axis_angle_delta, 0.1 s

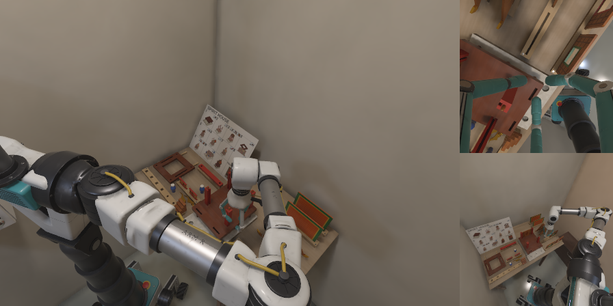R 258 -462 230, 0 0 -100, -86 51 0, 30, tips 0 -22 199, 18 11 199, -18 11 199. Base. Camera -206 -522 1037, 70 16 -69, 29 -96 7

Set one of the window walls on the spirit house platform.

position: -5.6 -0.8 -4.0; rotation: 0.52 0.85 -0.09 0.3; gripper: 3.0; thumb: 0.0 0.0 0.0; index: 0.0 0.0 0.0; middle: 0.0 0.0 0.0
base: 0.0 0.0 0.0
